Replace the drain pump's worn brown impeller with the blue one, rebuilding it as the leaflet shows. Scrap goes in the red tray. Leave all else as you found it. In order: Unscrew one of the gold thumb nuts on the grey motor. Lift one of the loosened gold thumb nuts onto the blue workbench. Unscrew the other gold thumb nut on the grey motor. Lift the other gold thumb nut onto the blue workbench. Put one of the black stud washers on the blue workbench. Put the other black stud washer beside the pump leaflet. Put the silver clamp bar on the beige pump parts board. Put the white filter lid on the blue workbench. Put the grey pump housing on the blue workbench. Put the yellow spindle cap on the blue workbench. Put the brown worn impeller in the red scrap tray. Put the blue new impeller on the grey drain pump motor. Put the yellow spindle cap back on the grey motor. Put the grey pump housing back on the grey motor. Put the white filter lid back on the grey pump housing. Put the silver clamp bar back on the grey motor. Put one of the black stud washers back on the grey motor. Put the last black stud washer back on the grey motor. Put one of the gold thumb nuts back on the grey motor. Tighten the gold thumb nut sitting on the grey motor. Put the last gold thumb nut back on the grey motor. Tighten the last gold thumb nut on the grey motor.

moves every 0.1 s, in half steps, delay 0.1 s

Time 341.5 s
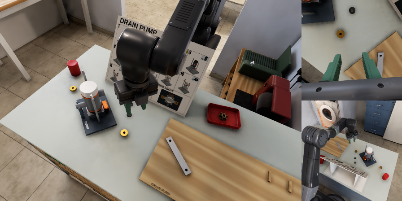C553 R501617329500600500590500543040e545521402

R580546461
R579550462
R577552463
R574554463
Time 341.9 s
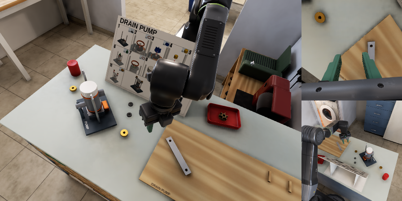C553 R521629319500600500590500543040e555527393

R573556465
R569562467
R562564470
R548560477
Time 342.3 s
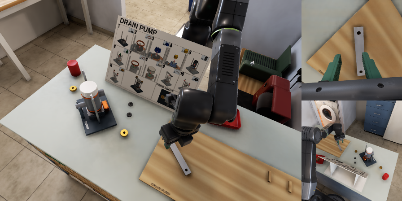C553 R536643311500600500590500543040e562535385

R529548486
R512530496
R504510501
R501500503
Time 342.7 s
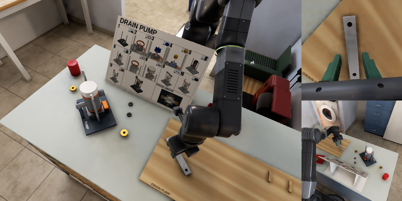C553 R540650309500600500590500543040e564539381

hold
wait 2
R498498503
R497498505
hold
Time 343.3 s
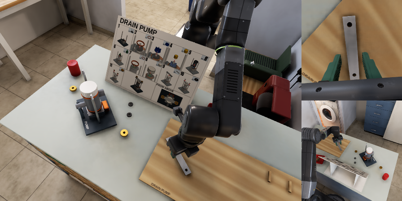C553 R539650309500600500590500543040e564539381

R499498502
hold
hold
R501512503
R503524502
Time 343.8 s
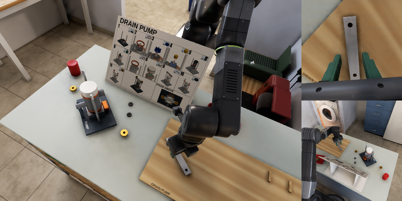C553 R539651309500600500590500543040e564539381

R503528502
R502522501
R501514503
R499506502
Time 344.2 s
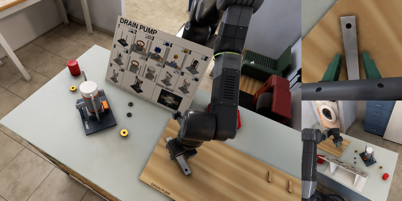C553 R540657309500600500590500543040e564542379

hold
hold
R501498503500498500476
hold
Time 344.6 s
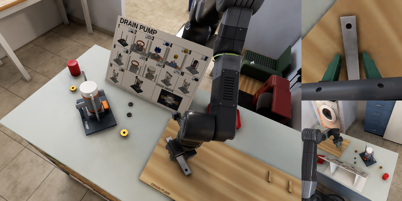C553 R540657309500600500590500544040e564543379

hold
R499498502
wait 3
R499498502500500500490
hold
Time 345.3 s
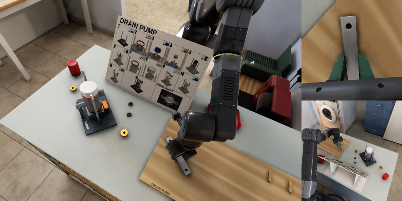C553 R540657309500600500590500544023e564543379

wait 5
R499486504
R497470505
R482446512
R464428521
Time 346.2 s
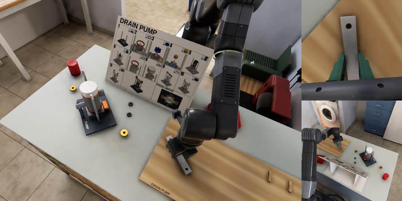C553 R538651310500600500590500544023e563539381

R445422530
R431426537
R426430541
R423434542
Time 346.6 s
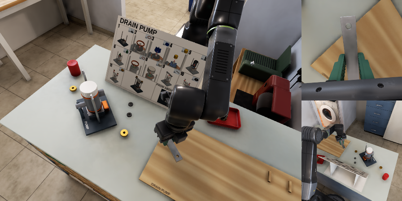C553 R524635317500600500590500544023e556529390

R422438543
R419440544
R417442543
R419446544
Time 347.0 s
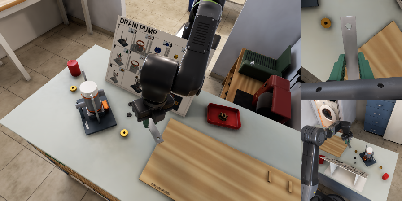C553 R507623326501600500590499544023e548523398

R418446545
R416448544
R415450546
R415454546
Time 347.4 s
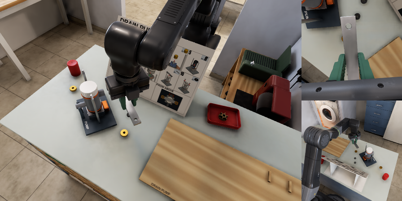C553 R488612335501600500590499544023e540520405

R414456548
R414458548
R411464548
R412474546
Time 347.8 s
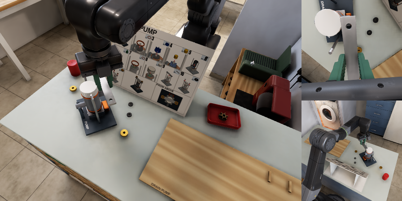C553 R471604344501600500590500544023e534520408

R427494539
R445514530
R471530517
R493534507
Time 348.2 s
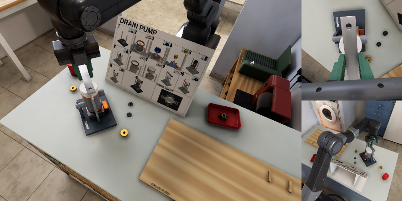C553 R456606352501600500590499544023e524524410

R503520502
hold
hold
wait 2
R504498501
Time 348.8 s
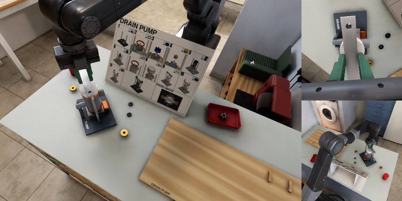C553 R456609352500600500590500544023e524525410

R506498499
hold
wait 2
R503498502
R503500502499500502500
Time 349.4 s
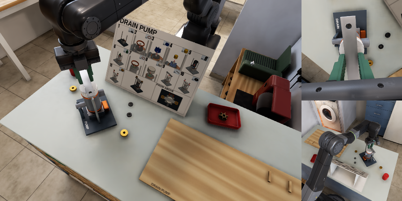C553 R456609352500600500590500544023e524525410

R503502502
R502506501
R502508501
R502508501
